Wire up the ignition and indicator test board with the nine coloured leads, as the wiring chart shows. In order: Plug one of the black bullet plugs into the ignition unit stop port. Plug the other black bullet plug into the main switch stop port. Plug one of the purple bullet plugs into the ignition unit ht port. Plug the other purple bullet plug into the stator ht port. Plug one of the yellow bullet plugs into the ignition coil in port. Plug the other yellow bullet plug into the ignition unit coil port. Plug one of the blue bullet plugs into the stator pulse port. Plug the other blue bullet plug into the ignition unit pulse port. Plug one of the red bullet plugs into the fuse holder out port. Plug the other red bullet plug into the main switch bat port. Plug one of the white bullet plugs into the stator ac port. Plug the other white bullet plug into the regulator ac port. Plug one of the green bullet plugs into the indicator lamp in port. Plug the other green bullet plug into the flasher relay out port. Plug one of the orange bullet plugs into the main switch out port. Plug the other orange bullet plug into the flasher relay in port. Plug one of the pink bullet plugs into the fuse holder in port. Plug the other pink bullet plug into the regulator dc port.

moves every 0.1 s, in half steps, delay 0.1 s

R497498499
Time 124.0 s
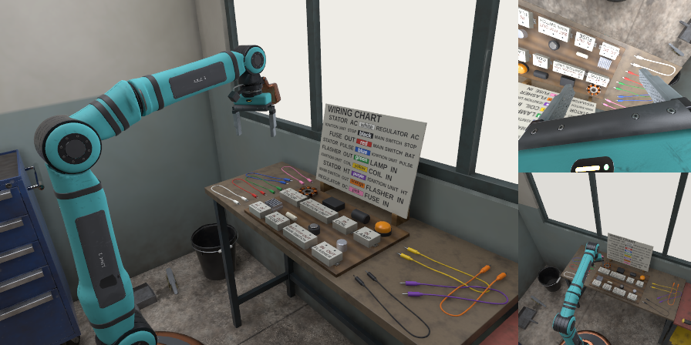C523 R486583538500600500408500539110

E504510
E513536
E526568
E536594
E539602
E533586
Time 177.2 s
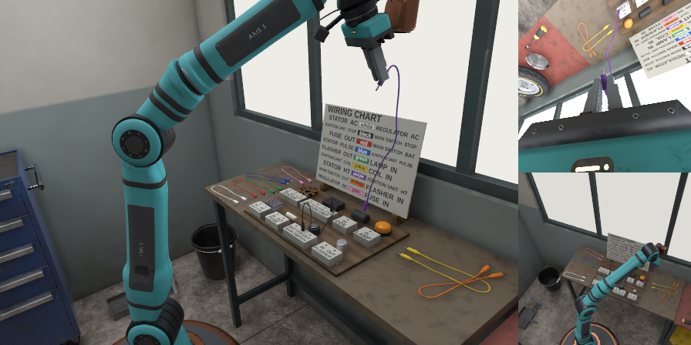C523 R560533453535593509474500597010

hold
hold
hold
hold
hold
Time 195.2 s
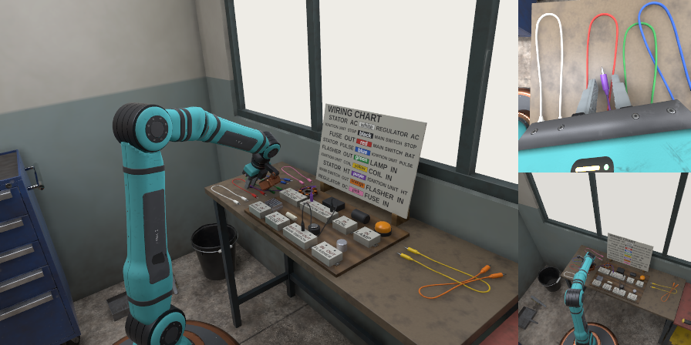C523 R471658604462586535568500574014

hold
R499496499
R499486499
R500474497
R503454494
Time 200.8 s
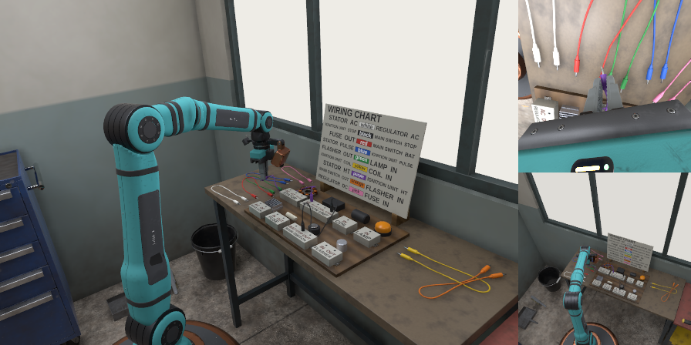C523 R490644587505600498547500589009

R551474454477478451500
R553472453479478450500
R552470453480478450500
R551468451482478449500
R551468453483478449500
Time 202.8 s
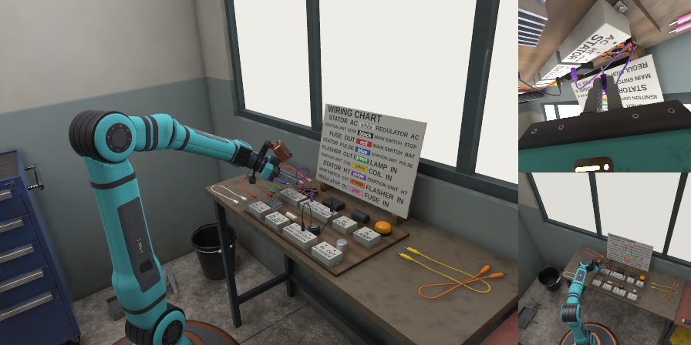C523 R518639563585552494507500600009

R490522499
R490528499500500498500
R492530499
R496528498
R498526498
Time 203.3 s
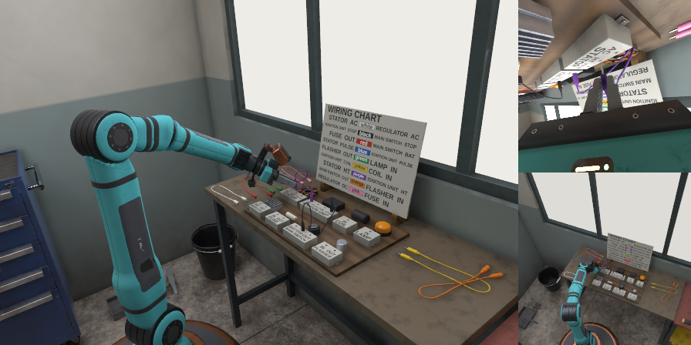C523 R517643563585552494507500600009

R498524498
R498522498
R498524498
R498524498
hold
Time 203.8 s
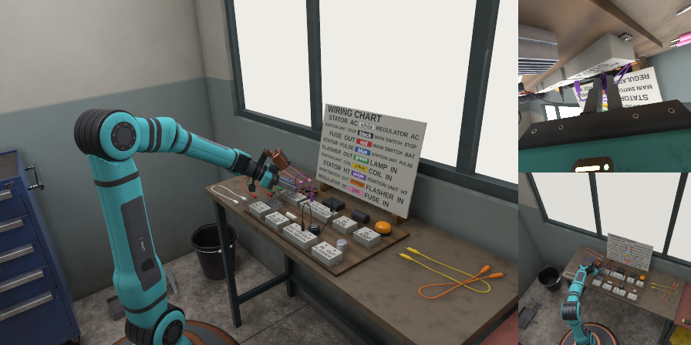C523 R517646563586551494507500600009

hold
R500504498
R500498498
hold
hold
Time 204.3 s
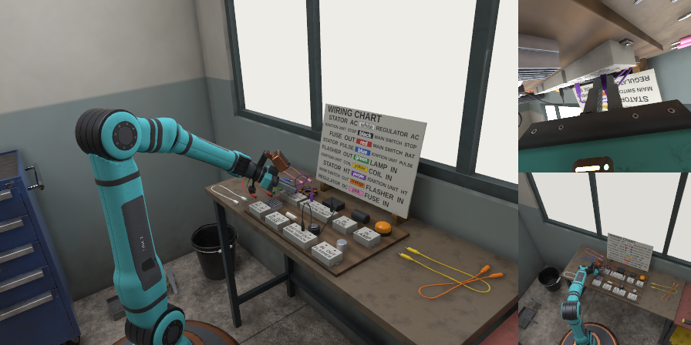C523 R517648563586550494507500600009

hold
hold
R498496498500500502511
hold
hold
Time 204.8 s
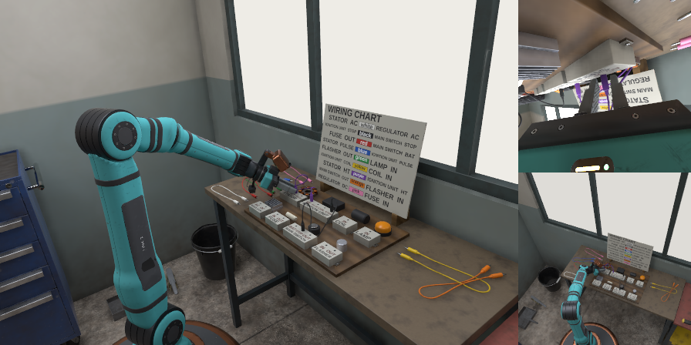C523 R517647563585552494507500600020

hold
R490486499
R472464500
R466432496
R475400490500502504500
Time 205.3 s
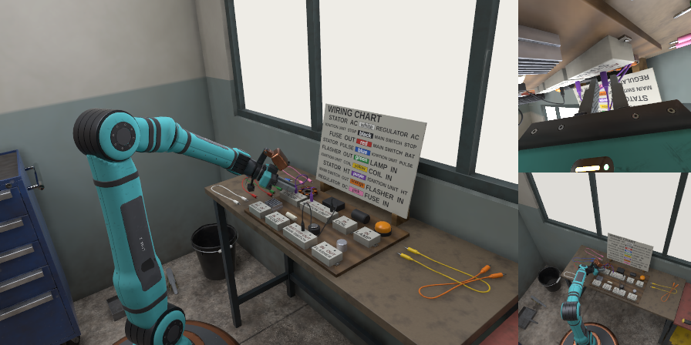C523 R515645563585552494507500600020

R502388470501506512500
R532394444504514522500
R558418417504518532540
R573444399506522540540
R582466390507524543540
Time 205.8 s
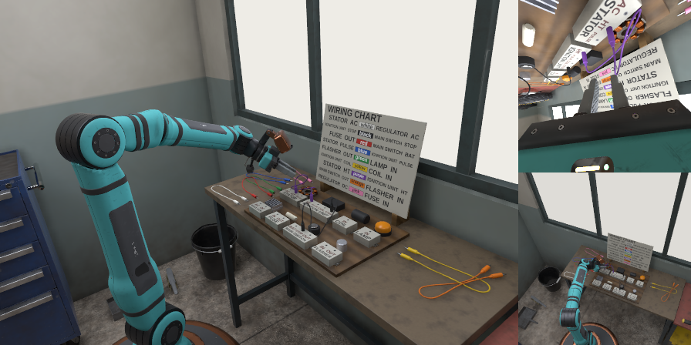C523 R519627553576564489515500599043

R586482384509524545537
R587490383510526545500
R587496381513526544500
R588498382514526542500
R587500382514526542500
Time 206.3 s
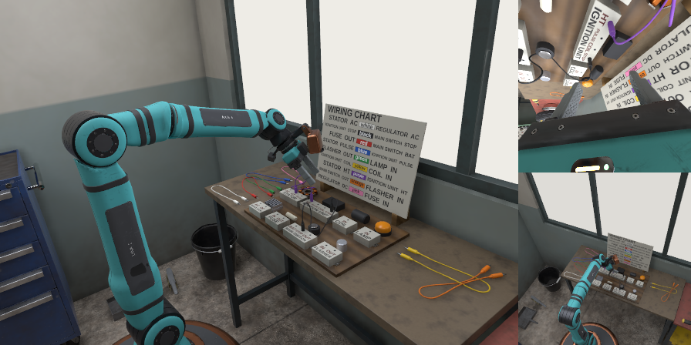C523 R536625531552584484530500595080

R589502383515526541500
R588504384517524541500
R587506382518524540500
R586506382519524540500
R584508383520526539500
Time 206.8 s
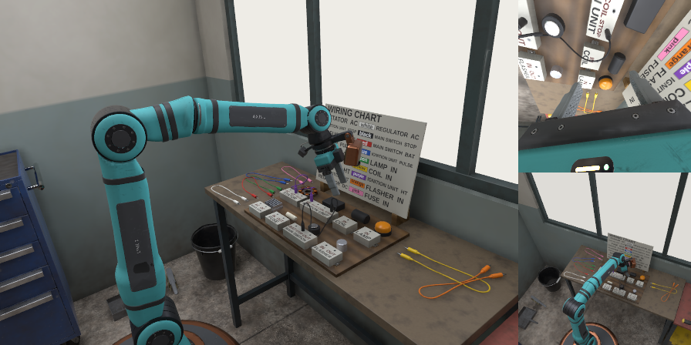C523 R551626512528595487544500590080

R585508385522526538500
R585508385523524538500
R585506384524524537500
R583506385525524536500
R583506385527524535500
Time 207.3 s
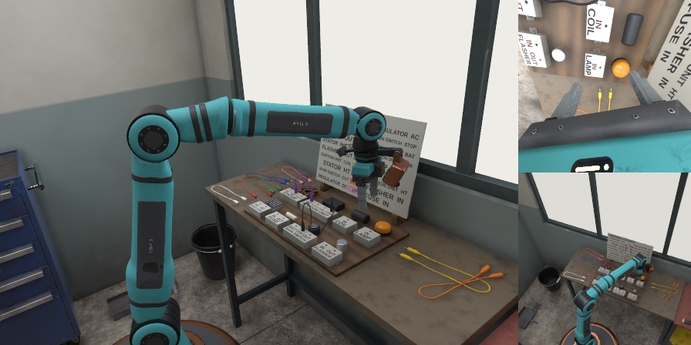C523 R569628489500600501559500581080

R582506385528524534500
R584504386529524533500
R581504388530524532500
R578502393529522530500
R569502404525520526500
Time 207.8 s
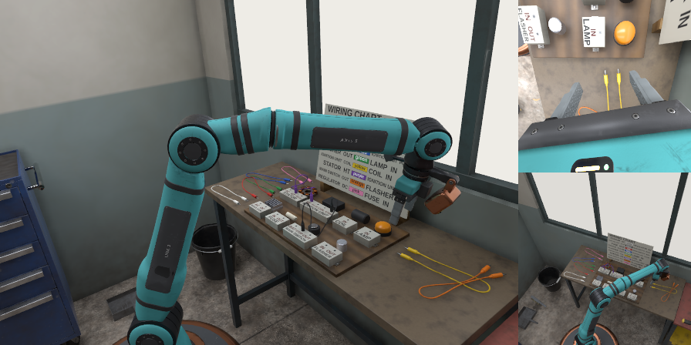C523 R583629470482597519570500571080

R556502420521516521500
R538500442516512515500
R522500466
hold
hold
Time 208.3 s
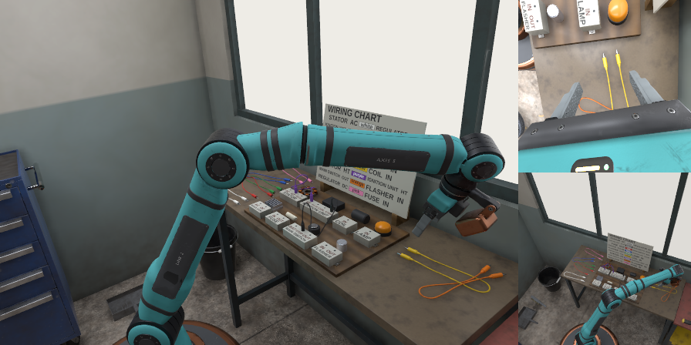C523 R592630457473591532576500565080

R498496496
hold
hold
hold
R488524511505500504460
R478552523509500508460
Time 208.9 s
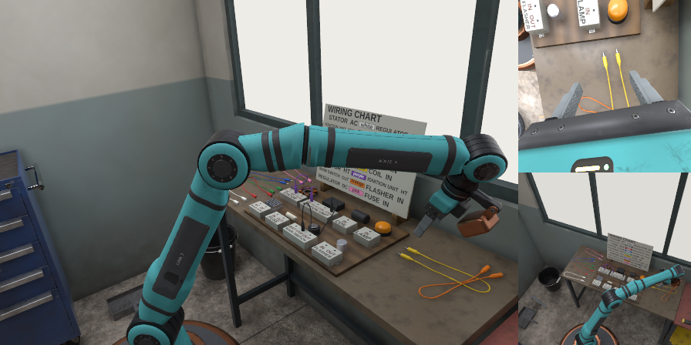C523 R593630457473591532576500564080

R470578532514500512460
R466590537515500513475
R466592537515500513500
R466590537515500513500
R473584529512500510500
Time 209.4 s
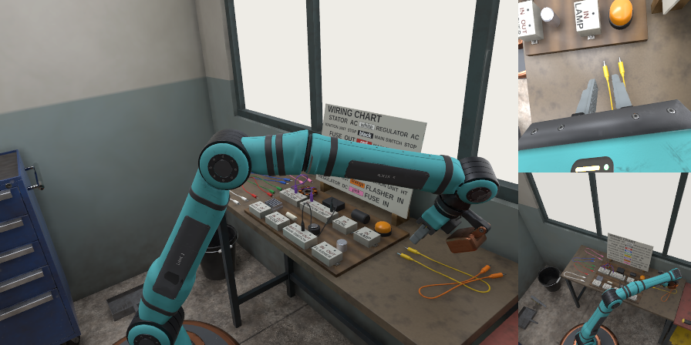C523 R588644463466585540576500565026

R479574522
R488558511
R492542506
R496524502
hold
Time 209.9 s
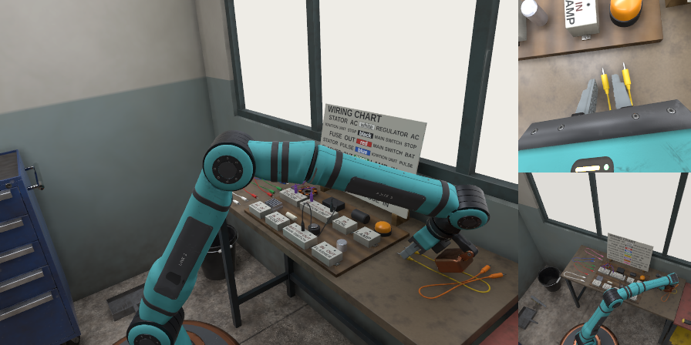C523 R585657466463582543576500565026

hold
R498498499500500500474
hold
hold
hold
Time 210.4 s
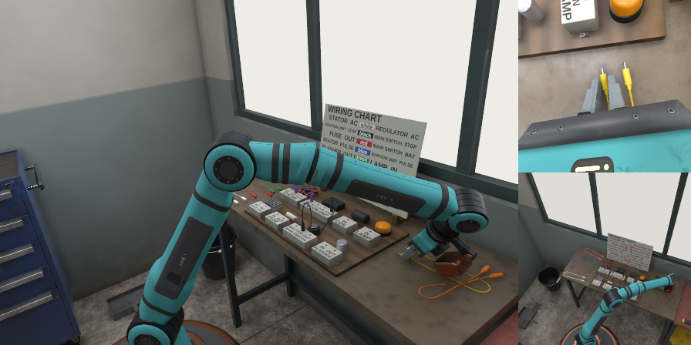C523 R585658466463582543576500565010

hold
R497486497
R498472496
R502454494
R504442493
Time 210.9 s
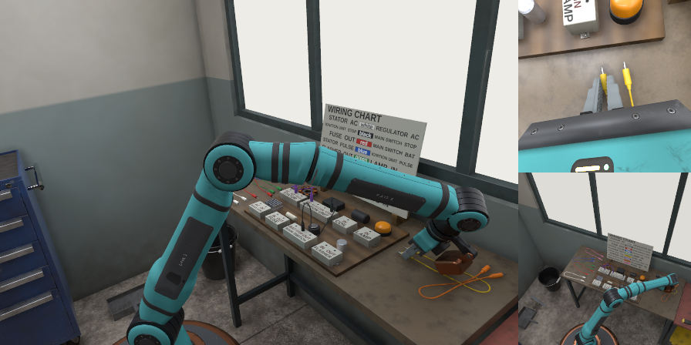C523 R585657466463582543576500565009

R504452493
hold
R500484497
hold
hold
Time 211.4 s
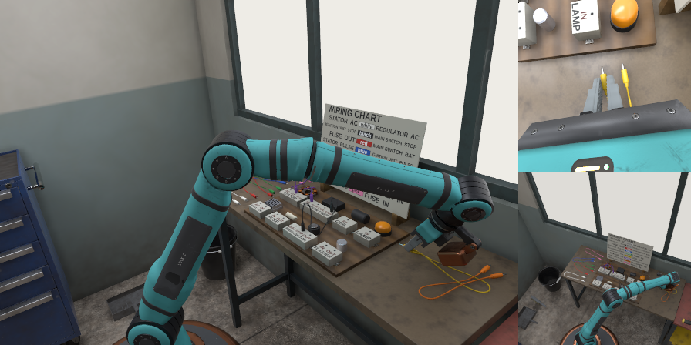C523 R586650465463582543576500565009

hold
R497462503495498493500
R495426506488494487500
R495384512478492479500
R493362515474490475500
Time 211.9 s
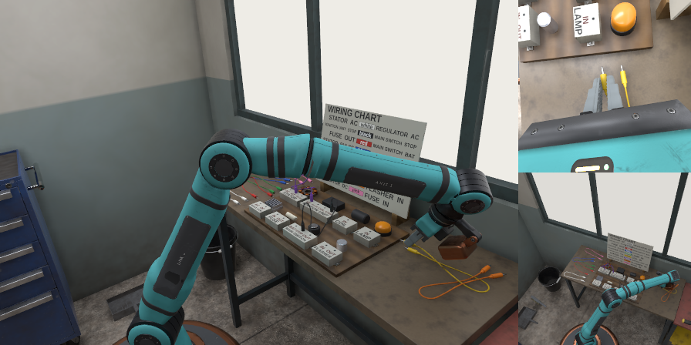C523 R586645466465584540575500566009

R494350516470490474500
R494344516470488473500
R495342517471488470500
R496342516471488470500
R496340516472488469500
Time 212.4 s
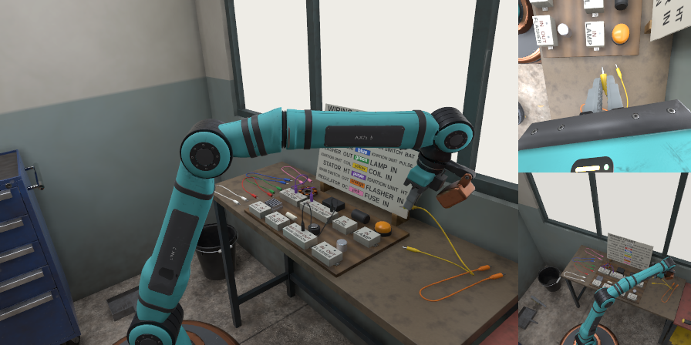C523 R585614469480596520570500571009

R496340516471488470500
R495340518473488468500
R495340518473488468500
R496340520475488469500
R496338517474488467500
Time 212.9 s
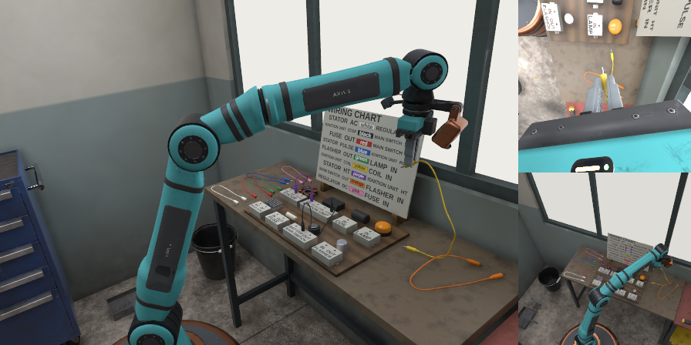C523 R585588472497600503565500576009

R496338514473488468500
R497338505472488466500
R493346485472488461500
R490360460471486459500
R486386423471486457500
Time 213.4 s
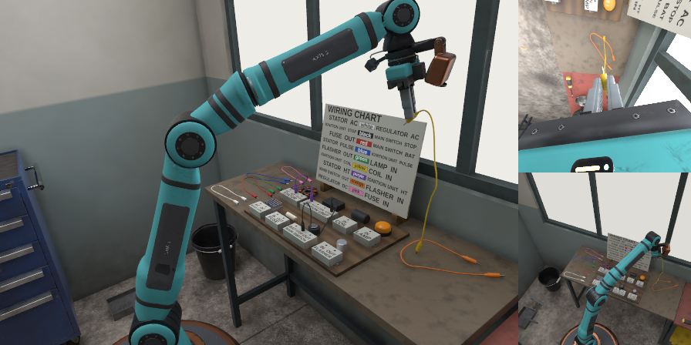C523 R585556473522596485558500582009

R483412392472486456500
R481444365472486456500
R478468349474486457500
R476484341475488459500
R475494338477488462500
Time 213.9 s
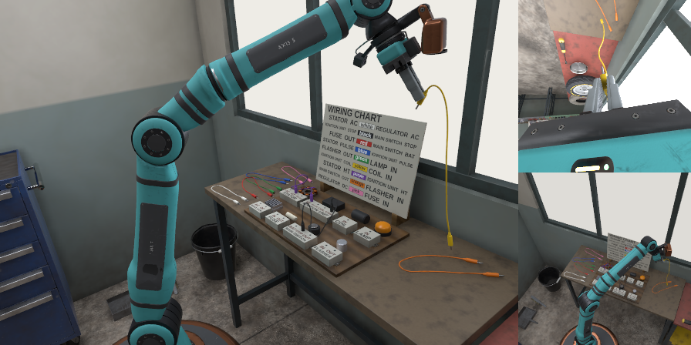C523 R582545453546585473551499586009

R476506338478488462500
R476520342480488463500
R476546354480486463500
R476572375483486466500
R477604418487486473500
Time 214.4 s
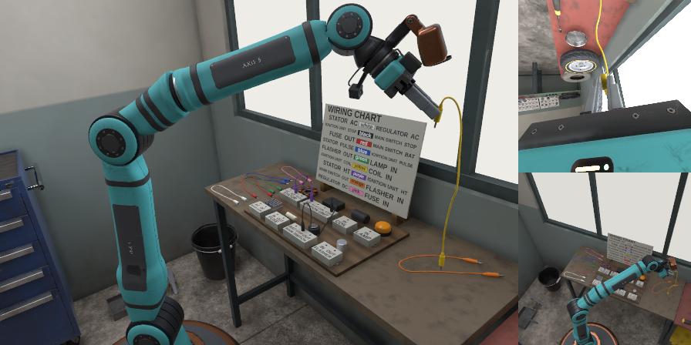C523 R579548424567567468543500590009

R478626462491486480500
R476634515496488486500
R472630557499490492500
R468614593
R466598616499494498500
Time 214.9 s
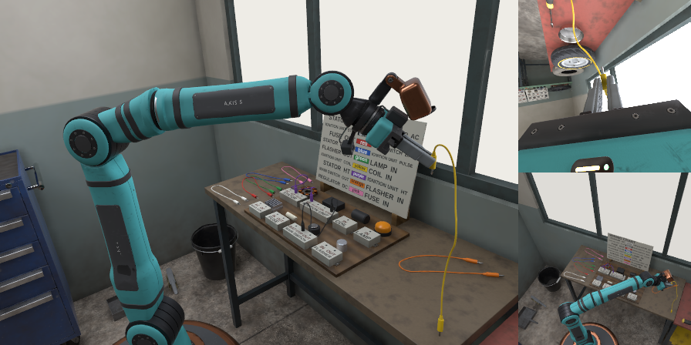C523 R574573423577557471536500593009

R464584631
R464574637500496500500
R464570639
R464568641
R465570638
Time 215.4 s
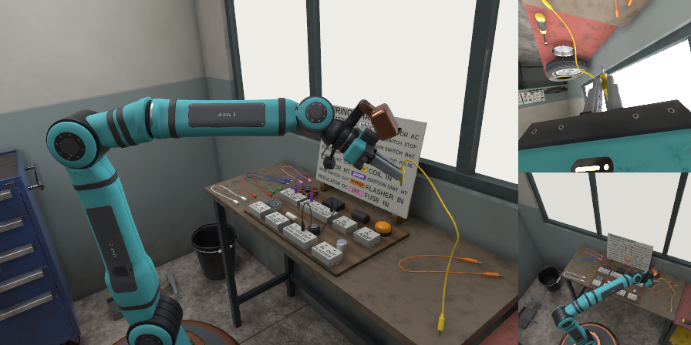C523 R569586446578556472534501594009

R465574638502496499500
R464576636
R465580634
R466582633
R467584632
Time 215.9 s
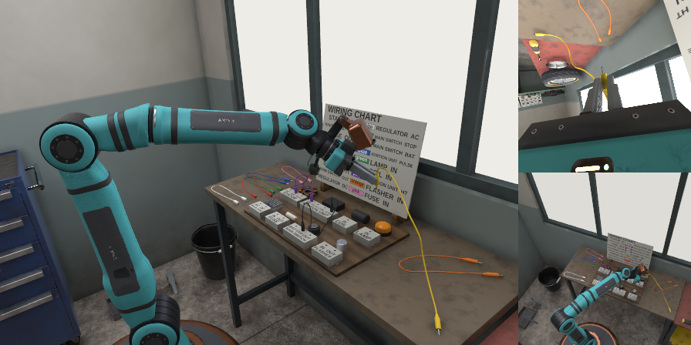C523 R563601472578556473533500595009

R466586630
R466588630
R467592626
R469596619
R474604596501500502500
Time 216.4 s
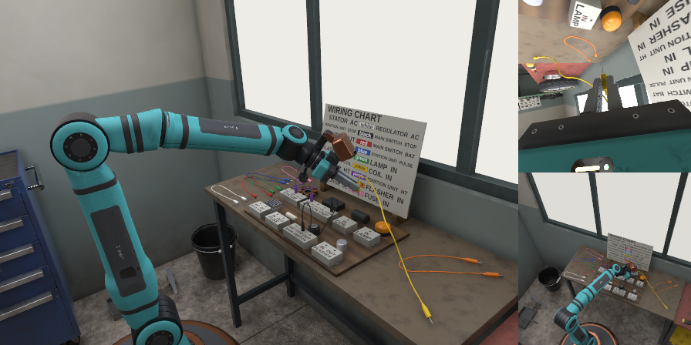C523 R557619498578556473533500595009

R482606570
R488600540
R494582519
R494554506
R496528501
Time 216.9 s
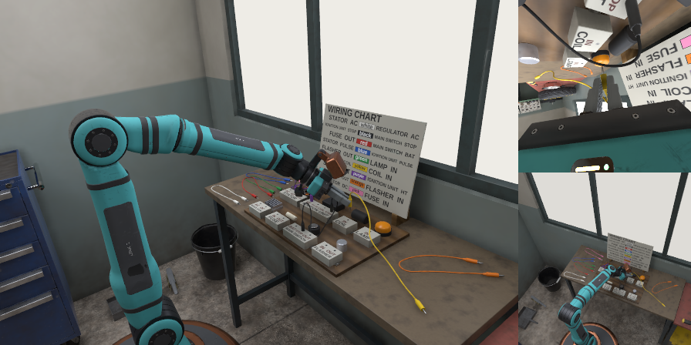C523 R555636507578557473533500595009

hold
hold
hold
hold
hold
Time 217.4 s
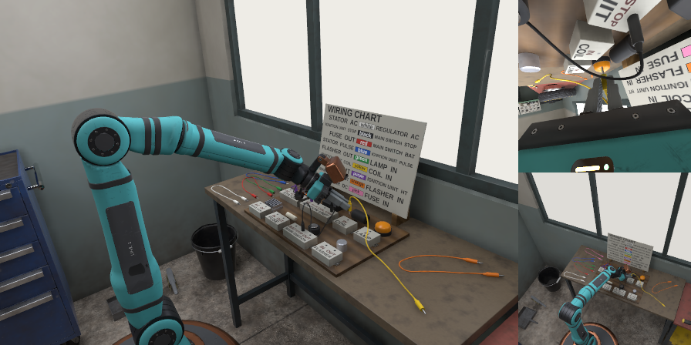C523 R554639507578557473533500595009

hold
hold
hold
hold
hold
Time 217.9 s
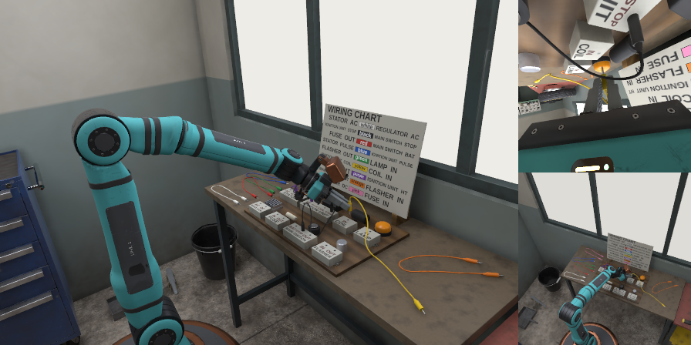C523 R554639507578557473533500595009

hold
hold
hold
hold
hold
